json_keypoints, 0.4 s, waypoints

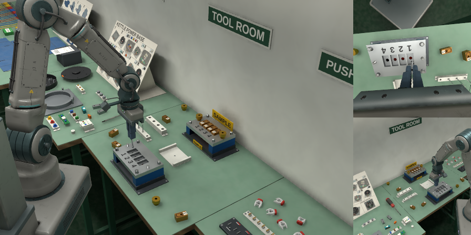R 321 -235 138, 0 1 -100, 72 69 1, 3. Base. Camera -789 -605 943, 83 15 -53, 18 -98 0
{"arm": {"points": [320.3, -235.7, 258.5, 312.3, -243.0, 138.4, 329.2, -226.8, 138.5]}, "base": [0.0, 0.0, 0.000]}

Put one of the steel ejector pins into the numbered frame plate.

{"arm": {"points": [315.2, -234.9, 253.4, 307.8, -241.2, 133.3, 322.5, -227.2, 133.4]}, "base": [-0.4, 0.0, 0.000]}
